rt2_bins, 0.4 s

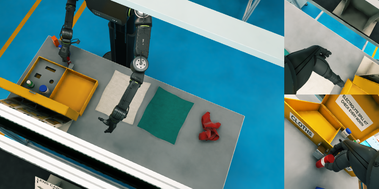R 317 -245 79, 0 1 -100, 100 5 0, 21, tips 13 21 105, 20 55 105, 5 55 105, -8 34 49, -18 33 44. L 694 233 245, 4 -77 -63, -42 -59 69, 81, tips 13 10 103, 18 -89 104, 3 -90 105, -11 -90 102, -24 -88 86. Base. Camera 1056 537 1894, -36 -9 -93, -39 92 6

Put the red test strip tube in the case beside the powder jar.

0 128 126 160 128 128 128 234 128 128 128 128 128 128 128 128 128 128 129 128 128 129 128 128 128 128 128 128 128 0 128 128 128 128 128 128 128 128 128 128 128 128 128 128 128 128 128 128
